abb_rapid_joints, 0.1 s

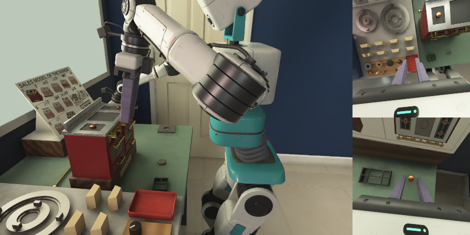R joints 80 27 -109 40 94 -41 16, 729 -326 35, 47 0 -88, 1 -100 0, 38. L joints 134 73 -99 121 -70 104 50, 365 321 365, 20 0 -98, -1 -100 0, 28. Torso joints 361. Base. Camera 169 871 592, 11 -92 -38, -99 -12 -1
T_ROB_R: MoveAbsJ [80.1,26.8,-108.8,39.6,94.4,-41.4,16.3], vmax, fine, tool0;
T_ROB_R: g_MoveTo 37.7;
T_ROB_L: MoveAbsJ [134.3,72.6,-99.2,120.9,-69.9,103.8,49.7], vmax, fine, tool0;
T_ROB_L: g_MoveTo 27.7;
Set_torso [361.4];
Set_base [0.0,0.0,0.0];

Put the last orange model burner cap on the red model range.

T_ROB_R: MoveAbsJ [77.3,23.5,-106.6,32.5,96.2,-41.0,11.5], vmax, fine, tool0;
Set_base [-0.1,0.0,0.0];
